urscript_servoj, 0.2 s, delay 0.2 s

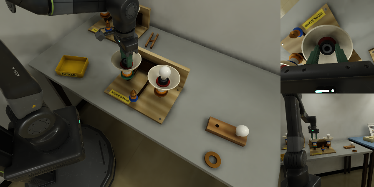R joints -26 15 93 0 72 -164, 440 112 160, 0 0 -100, -17 98 0, 40. Torso joints 294. Camera 320 -379 661, 20 53 -83, 95 -32 2
servoj([-0.4537, 0.2608, 1.6217, -0.0013, 1.2582, -2.8634])
rq_move(163)
set_torso([0.294])

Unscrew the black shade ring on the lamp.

servoj([-0.4550, 0.2589, 1.6228, 0.0019, 1.2585, -2.4214])
rq_move(128)
